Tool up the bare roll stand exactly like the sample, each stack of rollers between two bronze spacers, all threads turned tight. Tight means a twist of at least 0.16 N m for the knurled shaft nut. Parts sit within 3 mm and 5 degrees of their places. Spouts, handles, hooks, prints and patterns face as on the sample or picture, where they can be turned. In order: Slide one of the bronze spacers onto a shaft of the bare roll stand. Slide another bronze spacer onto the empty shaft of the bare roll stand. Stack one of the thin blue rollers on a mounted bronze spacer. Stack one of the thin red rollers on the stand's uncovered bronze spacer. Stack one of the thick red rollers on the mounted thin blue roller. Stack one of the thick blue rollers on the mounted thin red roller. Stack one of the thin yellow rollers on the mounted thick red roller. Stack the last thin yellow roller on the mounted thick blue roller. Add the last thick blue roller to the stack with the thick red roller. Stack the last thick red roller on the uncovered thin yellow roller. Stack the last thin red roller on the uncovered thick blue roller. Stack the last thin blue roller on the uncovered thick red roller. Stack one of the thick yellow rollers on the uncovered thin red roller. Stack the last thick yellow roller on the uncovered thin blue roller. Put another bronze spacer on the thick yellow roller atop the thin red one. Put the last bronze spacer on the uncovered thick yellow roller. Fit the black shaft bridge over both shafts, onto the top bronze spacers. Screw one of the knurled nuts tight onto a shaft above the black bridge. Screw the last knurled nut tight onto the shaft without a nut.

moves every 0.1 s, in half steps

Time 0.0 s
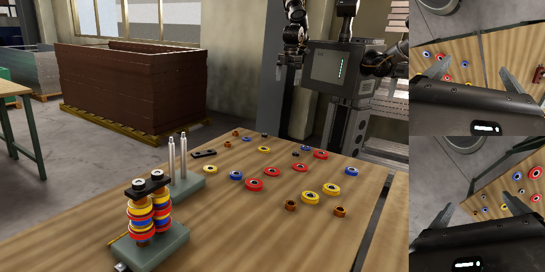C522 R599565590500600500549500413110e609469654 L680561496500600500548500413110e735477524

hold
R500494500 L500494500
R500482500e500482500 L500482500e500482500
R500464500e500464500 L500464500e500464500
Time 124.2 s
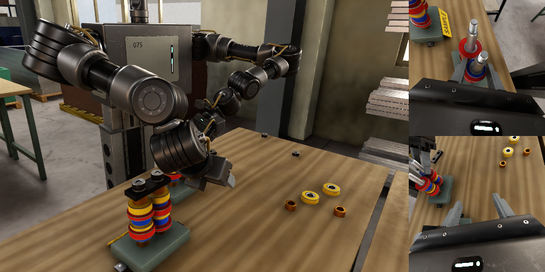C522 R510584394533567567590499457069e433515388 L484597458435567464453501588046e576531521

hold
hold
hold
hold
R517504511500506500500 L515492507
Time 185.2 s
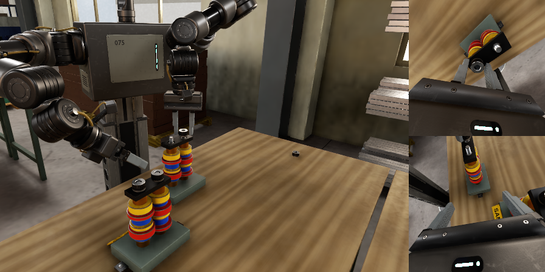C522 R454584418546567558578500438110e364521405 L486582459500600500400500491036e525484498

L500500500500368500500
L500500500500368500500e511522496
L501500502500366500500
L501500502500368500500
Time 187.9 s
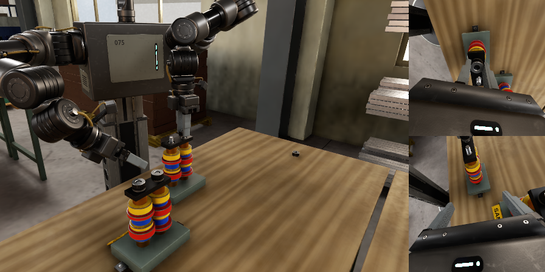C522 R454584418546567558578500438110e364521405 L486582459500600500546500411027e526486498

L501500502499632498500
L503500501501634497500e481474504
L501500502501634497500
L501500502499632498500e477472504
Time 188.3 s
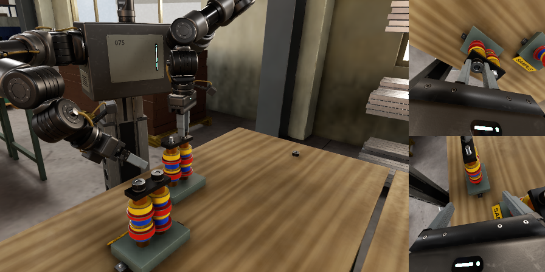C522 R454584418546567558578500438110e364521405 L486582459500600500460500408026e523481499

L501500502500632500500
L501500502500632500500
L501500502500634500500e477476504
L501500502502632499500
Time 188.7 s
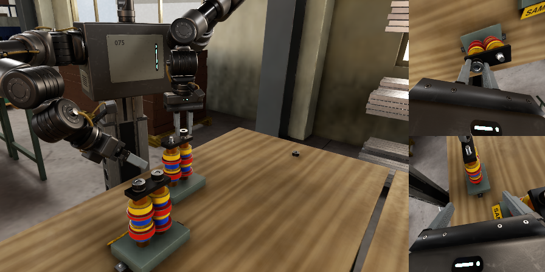C522 R454584418546567558578500438110e364521405 L486582459500600499404500473026e519477499

L501500502501632497500
L503500501499632498500
L503500501500634500500e487488501
L503500501501634497500
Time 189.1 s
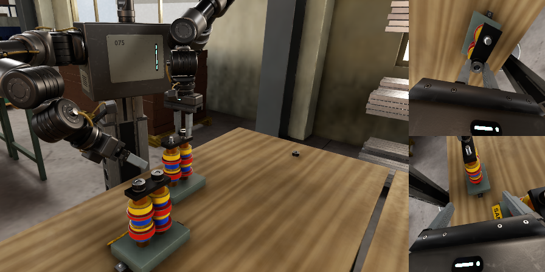C522 R454584418546567558578500438110e364521405 L486582459500600499418500557026e516473500

L503500501501634497500e499500498
L503500501501634497500
L503500501500632500500e504504500
L503500501500632500500e498500501
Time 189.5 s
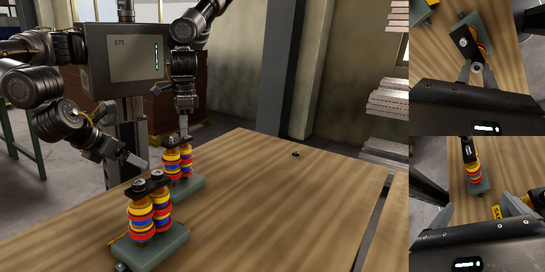C522 R454584418546567558578500438110e364520405 L486582459500600500492500600026e515473500

L503500501500632500500
L503500501499634498500
L503500501499626498510
L503500501499584498500
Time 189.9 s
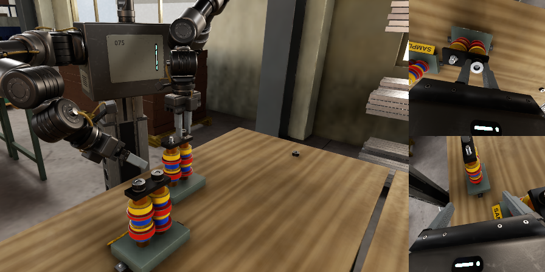C522 R454584418546567558578500438110e364521405 L486582459500600499571500570026e513471500

hold
L503500501500508500500
L500500500
hold
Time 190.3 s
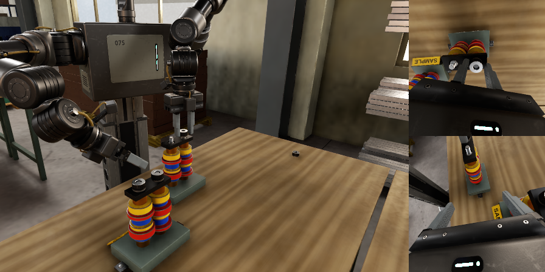C522 R454584418546567558578500438110e364521405 L486582459500600500582500557036e512471500

hold
hold
L500500500500450500500
L501500502500402500500
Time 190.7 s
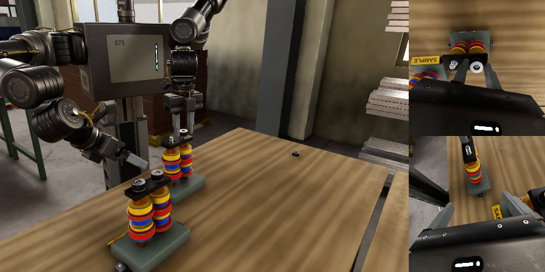C522 R454584418546567558578500438110e364521405 L486582459500600500577500564036e512471500

L500500500500372500500e521516497
L500500500500368500500
L500498500500366500500
L498500501500368500500
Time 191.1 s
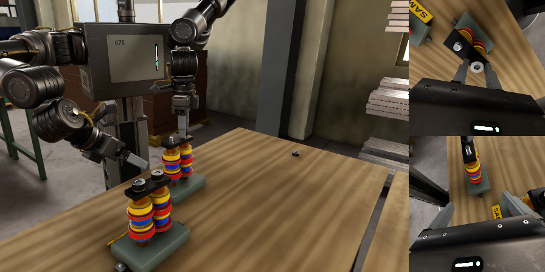C522 R454584418546567558578500438110e364521405 L486582459500600500500500600036e517475500

L500500500498368501500
L500500500498368501500e520520498
L503500501500366500500
L501500502500366500500
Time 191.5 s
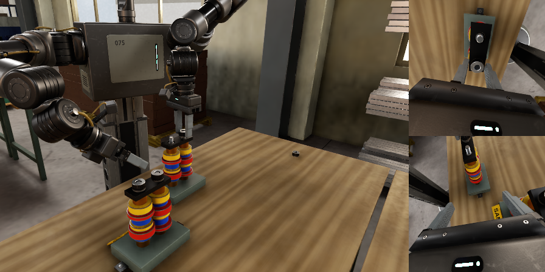C522 R454584418546567558578500438110e364521405 L486582459500600500423500563036e521479499

L498500501500368500500
L500500500500368500500e516520496
L500500500500368500500
L500500500500366500500
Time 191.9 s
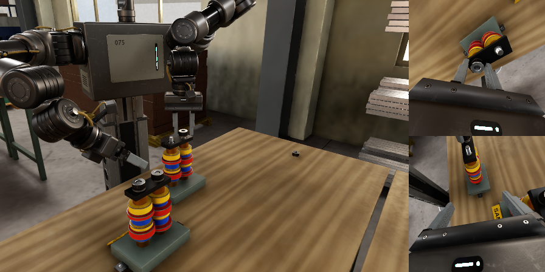C522 R454584418546567558578500438110e364520405 L486582459500600500402500480036e524484498

L498500501500368500500
L500500500498368501500e512522498
L500500500498368501500
L501500502500368500500
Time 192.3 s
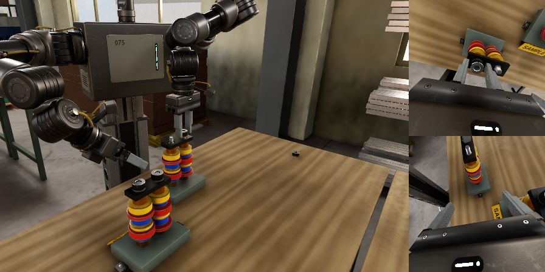C522 R454584418546567558578500438110e364521405 L486582459500600499453499412036e527488498

L501500502500366500500
L500500500500366500500e505514497
L500500500500366500500e497498499
L500500500500366500500
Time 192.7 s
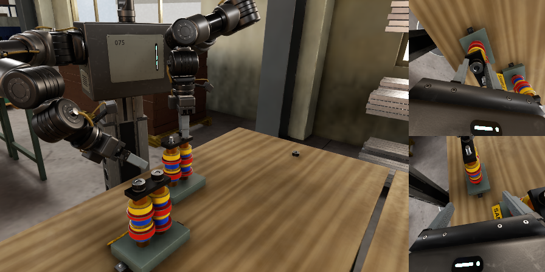C522 R454584418546567558578500438110e364521405 L486582459500600499538499408036e529491497

L498498501500366500500e496494500
L498500501498366501500e498496501
L500500500498368501500
L500500500498374501464
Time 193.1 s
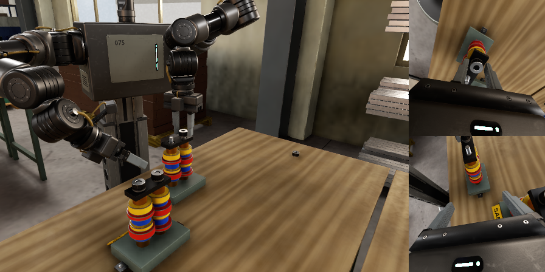C522 R454584418546567558578500438110e364521405 L486582459501600499596499471036e529491497

L500500500501416502500
L501500502501462502500
L503500501500492500500
hold
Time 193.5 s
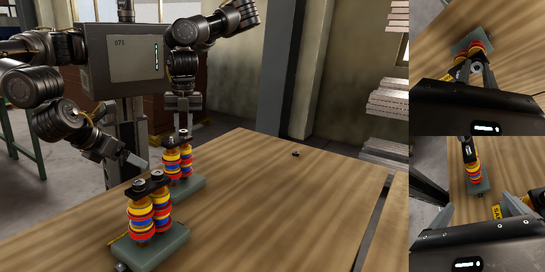C522 R454584418546567558578500438110e364521405 L486582459500600500600500509026e530494497

hold
L503500501500550500500e495484503
L502500499500600500500
L502500499500630500500
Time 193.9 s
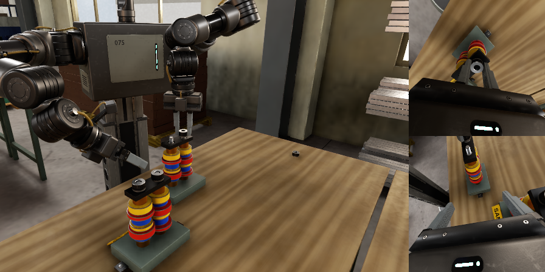C522 R454584418546567558578500438110e364520405 L486582459500600499598500480026e529492497

L502500499500632500500e486474503
L503500501502632499500
L503500501501632497500
L501500502499632498500
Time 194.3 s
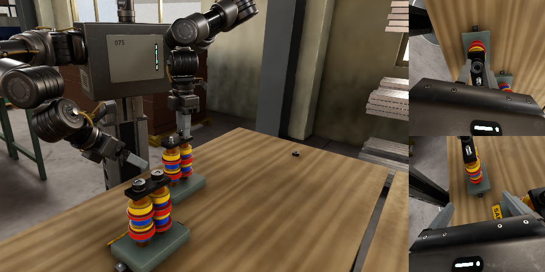C522 R454584418546567558578500438110e364521405 L486582459500600500546500411026e527487498

L501500502499632498500e483474503
L501500502501634497500
L501500502501634497500
L501500502499634498500e480474505
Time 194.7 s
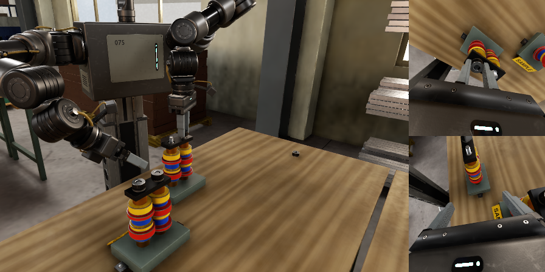C522 R454584418546567558578500438110e364520405 L486582459500600500461500408026e524483498

L501500502500634500500
L501500502501632497500
L501500502499634498500e476476502
L501500502500634500500
